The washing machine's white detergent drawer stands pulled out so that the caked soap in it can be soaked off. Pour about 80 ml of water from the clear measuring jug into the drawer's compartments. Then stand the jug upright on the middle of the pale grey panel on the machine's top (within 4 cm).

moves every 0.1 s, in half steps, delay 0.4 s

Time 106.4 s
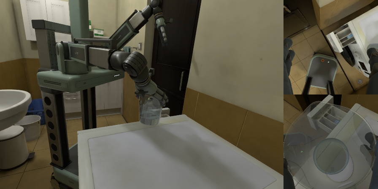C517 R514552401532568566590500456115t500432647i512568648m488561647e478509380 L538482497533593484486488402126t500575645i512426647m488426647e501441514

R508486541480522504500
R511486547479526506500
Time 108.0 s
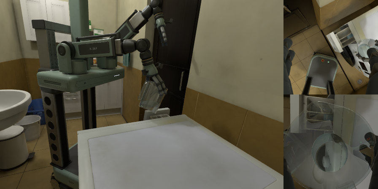C517 R522550434533594501548484414115t500431647i512567648m488560648e478496439 L538482497533593484486488402126t500575645i512426647m488426647e501442514

R517546532488530521500
R518546522490526519500
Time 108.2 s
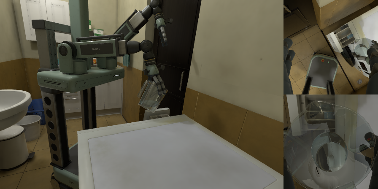C517 R523553439526596492540482410115t500431647i512567648m488560648e482496447 L538482497533593484486488402126t500575645i512426647m488426647e501441514

R516542517494522517500
R515536511495520515500
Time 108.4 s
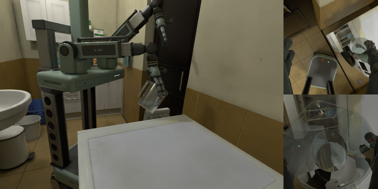C517 R525556443518597485531480407115t500431647i512567648m488560648e487498454 L538482497533593484486488402126t500575645i512426647m488426647e501442514

R511528507497516512500
R508522503497510510500
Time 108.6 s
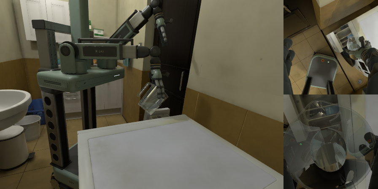C517 R527562446509597479522478405115t500430646i512567649m488559648e496503460 L538483497533593484486488402126t500575645i512426647m488426647e501442514

R504512502499506506500i500488503m500474501
hold
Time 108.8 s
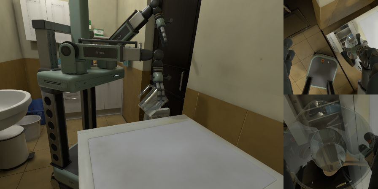C517 R528566447503597477517477404115t500430646i512567649m488559648e501506462 L538483497533593484486488402126t500575645i512426647m488426647e501442514

hold
hold
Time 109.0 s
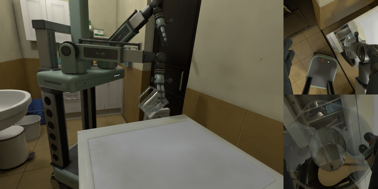C517 R528568447500597477514477404115t500430646i512567649m488559648e503507462 L538483497533593484486488402126t500575645i512426647m488426647e501442514

R500496498499500506500
R502496498497500510500
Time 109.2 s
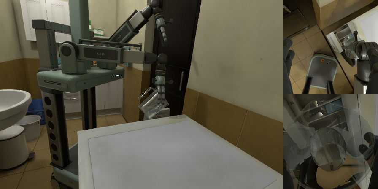C517 R529569447498597476513477404115t500430646i512566649m488559648e505509463 L538483497533593484486488402126t500575645i512426647m488426647e501442514

R504504498493500515500
R506512499494500519500
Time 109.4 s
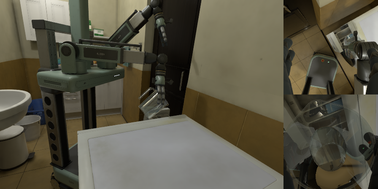C517 R529569447498597476513477404115t500430646i512566649m488559648e505509463 L538483497533593484486488402126t500575645i512426647m488426647e501442514

R506516499492500521500
R508514499492500521500
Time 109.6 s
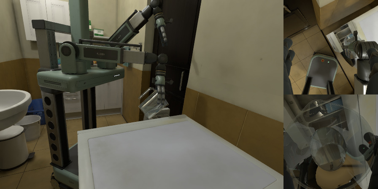C517 R529569447495597476513476404115t500430646i512566649m488559648e507509463 L538483497533593484486488402126t500575645i512426647m488426647e501442514

R508510501494500521500
R508506503494500521500
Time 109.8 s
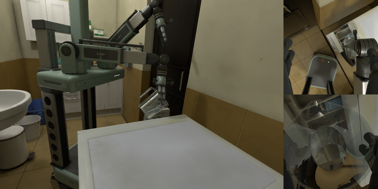C517 R529570447492596474514475404115t500430646i512566649m488559648e508509463 L538483497533593484486488402126t500575645i512426647m488426647e501442514

R508500503496500519500
R508496503495500515500
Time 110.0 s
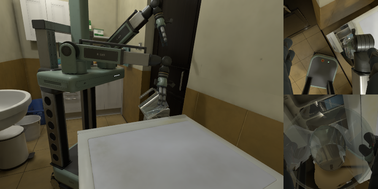C517 R530572447485595471516474405115t500430646i512566649m488559648e514513465 L538483497533593484486488402126t500575645i512426647m488426647e501442514

R506494501497500510500
R502494502497500508500
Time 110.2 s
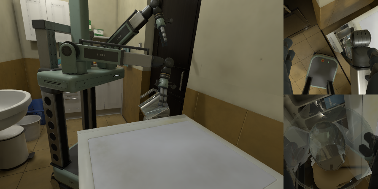C517 R530573447479593470518473405115t500430646i512566649m488559648e518514465 L538483497533593484486488402126t500575645i512426647m488426647e501442514

R502494502
R502494502499500506500
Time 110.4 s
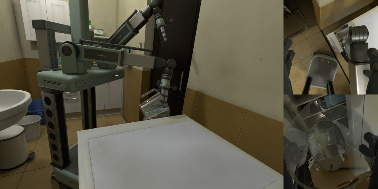C517 R531573447476592469519473406115t500430646i512566649m488559648e520515466 L538483497533593484486488402126t500575645i512426647m488426647e501442514

R502494500499500506500
R502494500499500506500
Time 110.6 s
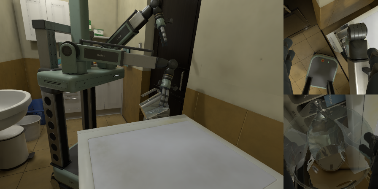C517 R531573447473591468520473406115t500430646i512566649m488559648e523515467 L538483497533593484486488402126t500575645i512426647m488426647e501442514

R502494500498500504500i500490503
R502494502498500504500
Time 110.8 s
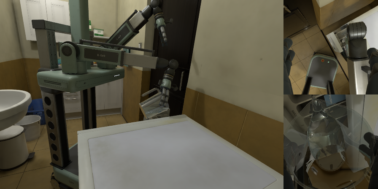C517 R531573447472590468520472406115t500430646i512566649m488559648e524515467 L538483497533593484486488402126t500575645i512426647m488426647e501442514

R502494502499500506500
R502494502499500506500
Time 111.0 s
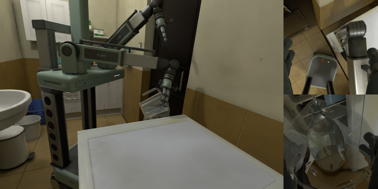C517 R532572447470590467520472406115t500430646i512566649m488559648e524515467 L538483497533593484486488402126t500575645i512426647m488426647e501442514

R502494500499500506500
R502494500498500504500
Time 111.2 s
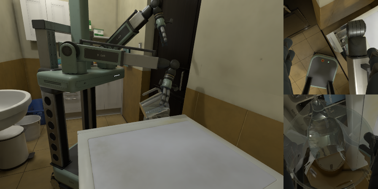C517 R532572447469589467521472406115t500430646i512566649m488559648e526516467 L538483497533593484486488402126t500575645i512426647m488426647e501442514

R502496500498500504500
R502496502498500504500
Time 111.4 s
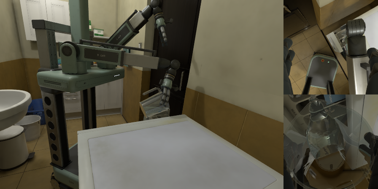C517 R532572447468589467521472406115t500430646i512567649m488559648e526516468 L538483497533593484486488402126t500575645i512426647m488426647e501442514

R502496502498500504500
R502494502498500504500
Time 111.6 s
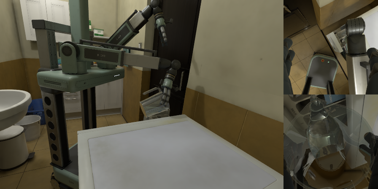C517 R532572447467588466522472406115t500430646i512567649m488559648e528516468 L538483497533593484486488402126t500575645i512426647m488426647e501442514

R502494500498500504500
R502494500498500504500
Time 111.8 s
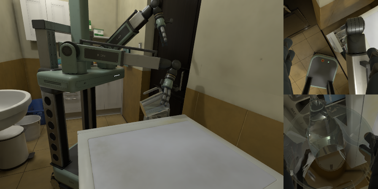C517 R532572447466588466522472406115t500430646i512567649m488559648e528516468 L538483497533593484486488402126t500575645i512426647m488426647e501442514

R502494500498500504500
R502496502498500504500
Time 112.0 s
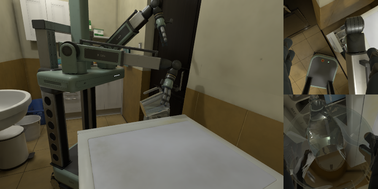C517 R533572448465587466522472407115t500430646i512567649m488559648e529516468 L538483497533593484486488402126t500575645i512426647m488426647e501442514

R500496502498500504500
hold
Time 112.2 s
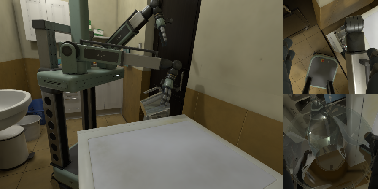C517 R533571448464587465522472407115t500430646i512567649m488559648e530516469 L538483497533593484486488402126t500575645i512426647m488426647e501442514

R496500498502500496500
R492504497505500485500
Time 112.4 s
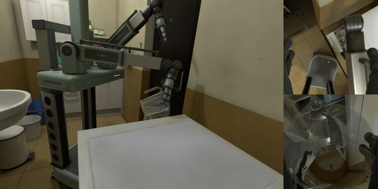C517 R533571448463586465523472407115t500430646i512567649m488559648e530516469 L538483497533593484486488402126t500575645i512426647m488426647e501442514

R485506495508500475500
R481506494511500467500
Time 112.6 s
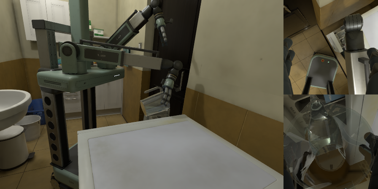C517 R533571448462586464523471407115t500430646i512567649m488559648e531517469 L538483497533593484486488402126t500575645i512426647m488426647e501442514

R479494494511500465500
R479482494511500465500
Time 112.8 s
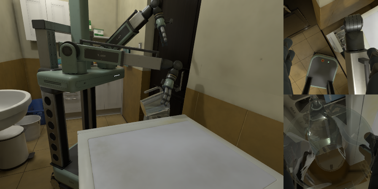C517 R533572448465587465522472407115t500430646i512567649m488559648e529516468 L538483497533593484486488402126t500575645i512426647m488426647e501442514

R483474496509500471500
R490474497508500477500
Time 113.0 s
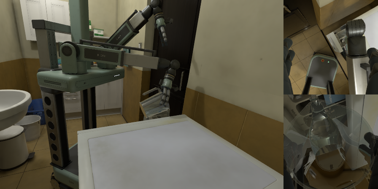C517 R531573447474591468519473406115t500430646i512567649m488559648e522515467 L538483497533593484486488402126t500575645i512426647m488426647e501442514

R496480498
hold
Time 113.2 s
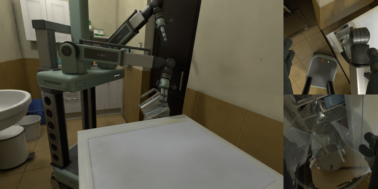C517 R530572447484594471516474405115t500430646i512567649m488559648e514512465 L538483497533593484486488402126t500575645i512426647m488426647e501442514

hold
hold
